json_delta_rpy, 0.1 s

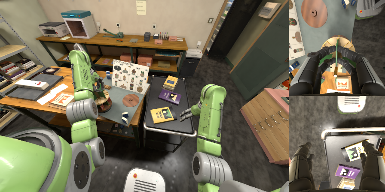R 469 -246 215, 0 0 -100, 0 100 0, 126, tips 18 -74 147, 18 74 147, -18 74 147, -18 -74 147. L 560 438 285, 6 -5 -100, -98 18 -6, 0, tips 19 7 146, 18 -8 146, -18 -8 146, -18 7 146. Base. Head 10 48. Camera 112 15 792, 66 12 -75, 17 -98 0

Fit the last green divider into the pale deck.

{"left": {"position": {"x": -0.3, "y": -0.3, "z": 0.1}, "rotation": {"roll": 0.7, "pitch": 0.0, "yaw": 0.0}}}
